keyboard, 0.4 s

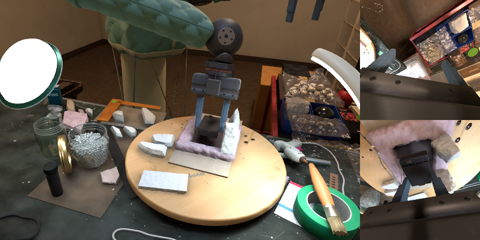R 85 333 545, -10 95 -31, 95 0 -32, 49. L 395 120 867, 0 100 0, 88 0 47, 110. Camera 1189, 2 51 86, 100 -3 0

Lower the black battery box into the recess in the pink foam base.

R> f6 x8
